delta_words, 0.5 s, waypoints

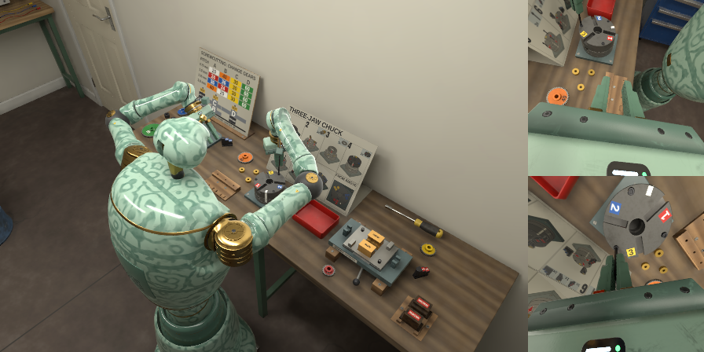R 23 1061 1134, 0 100 0, -97 0 -23, 5. L -232 981 1196, 51 70 -50, -70 0 -72, 22. Base. Camera 1212, -2 71 71, 100 3 0

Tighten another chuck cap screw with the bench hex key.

R right 1 up 9 away 1 ccw 50 close 4 L down 1 near 1 tipaway 0 B500500500
